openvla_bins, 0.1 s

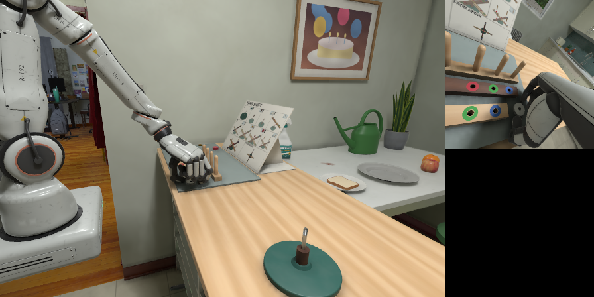R -115 130 839, 2 96 27, 97 4 -23, 27, tips 23 33 155, 23 100 157, 9 62 105, -14 57 93, -31 56 84. Base. Camera 367, 1 -96 -28

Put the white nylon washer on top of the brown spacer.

128 128 128 128 128 128 34 128 128 128 128 128 128 128 128 128 128 128 128 128 128 128 128 128 128
